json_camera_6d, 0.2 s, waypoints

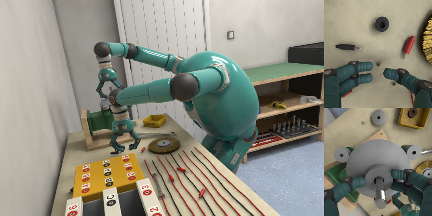R -249 -50 1170, 13 95 29, 97 -6 -24, 38, tips 0 -28 130, 12 28 131, -12 27 131. L -150 181 1009, 11 95 30, 99 -9 -10, 18, tips 0 18 129, 12 -16 130, -12 -17 130. Base. Camera 1282, -12 -95 -29
{"right": {"position": [-0.249, -0.050, 1.170], "rotation": [0.211, -0.317, 0.925, 0.968, -0.063, -0.242], "gripper": 0.038, "thumb": [0.000, -0.028, 0.130], "index": [0.012, 0.028, 0.131], "middle": [-0.012, 0.027, 0.131]}, "left": {"position": [-0.150, 0.181, 1.009], "rotation": [0.070, -0.304, 0.950, 0.991, -0.086, -0.101], "gripper": 0.018, "thumb": [0.000, 0.018, 0.129], "index": [0.012, -0.016, 0.130], "middle": [-0.012, -0.017, 0.130]}, "base": [0.000, 0.000, 0.000]}

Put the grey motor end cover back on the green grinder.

{"right": {"position": [-0.249, -0.046, 1.171], "rotation": [0.211, -0.317, 0.925, 0.968, -0.060, -0.242], "gripper": 0.024, "thumb": [0.000, -0.011, 0.122], "index": [0.012, 0.012, 0.125], "middle": [-0.012, 0.014, 0.127]}, "left": {"position": [-0.149, 0.180, 1.010], "rotation": [0.075, -0.303, 0.950, 0.991, -0.085, -0.105], "gripper": 0.018, "thumb": [0.000, 0.018, 0.130], "index": [0.012, -0.017, 0.131], "middle": [-0.012, -0.017, 0.131]}, "base": [0.000, 0.000, 0.000]}
